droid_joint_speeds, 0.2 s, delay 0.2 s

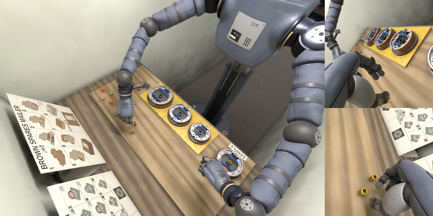R joints 62 33 -81 65 88 -40 -27, 642 -158 73, 0 0 -100, 64 76 0, 11, tips 15 28 124, 15 65 125, 7 44 74, -10 40 66, -21 39 59. L joints 55 33 -41 46 98 -103 -113, 565 272 144, 1 -24 -97, 44 87 -21, 31, tips 15 -24 124, 24 -70 125, 7 -70 126, -10 -40 66, -22 -39 60. Torso joints 787. Base. Camera 806 240 800, -39 -40 -83, -75 66 3

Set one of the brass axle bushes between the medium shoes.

[-0.09, -0.06, 0.00, -0.07, -0.03, 0.08, -0.03, 0.83, 0.000, 0.000, 0.000, 0.000, 0.000, 0.000, 0.000, 0.000, 0.000, 0.000, 0.000, 0.000, 0.000, 0.000, 0.000, 0.00, 0.00, 0.00, 0.01, 0.00, 0.00, 0.00, 0.67, 0.000, 0.000, 0.000, 0.000, 0.000, 0.000, 0.000, 0.000, 0.000, 0.000, 0.000, 0.000, 0.000, 0.000, 0.000, 0.000, 0.000, 0.000, 0.00]
